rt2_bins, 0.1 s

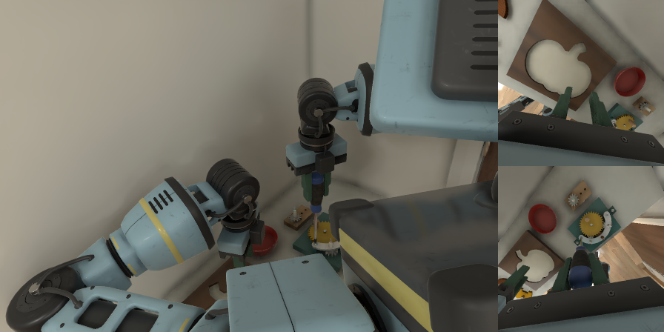R 485 96 196, 0 0 -100, 20 -98 0, 29. L 404 269 117, 9 -1 -100, 90 -43 9, 33. Base. Camera -118 282 695, 83 -7 -56, -15 -98 -9

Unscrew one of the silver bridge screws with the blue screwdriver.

0 128 128 128 129 128 84 254 128 128 128 128 128 128 178 128 128 128
